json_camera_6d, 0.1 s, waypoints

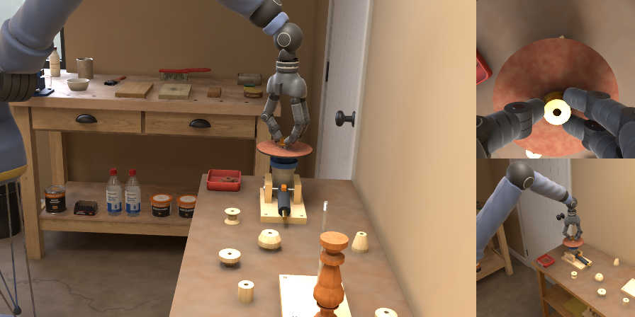R 127 -61 1574, -1 95 31, 82 18 -53, 17, tips 0 -21 176, 15 17 178, -15 18 178. Base. Camera 1504, 4 -95 -32
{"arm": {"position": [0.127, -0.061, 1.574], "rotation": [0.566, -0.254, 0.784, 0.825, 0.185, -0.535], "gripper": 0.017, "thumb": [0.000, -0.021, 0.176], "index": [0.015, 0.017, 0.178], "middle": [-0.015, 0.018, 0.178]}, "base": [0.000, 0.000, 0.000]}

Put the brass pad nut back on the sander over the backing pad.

{"arm": {"position": [0.125, -0.055, 1.577], "rotation": [0.378, -0.294, 0.878, 0.926, 0.126, -0.356], "gripper": 0.001, "thumb": [0.000, -0.011, 0.172], "index": [0.015, 0.008, 0.175], "middle": [-0.015, 0.011, 0.175]}, "base": [0.000, 0.000, 0.001]}
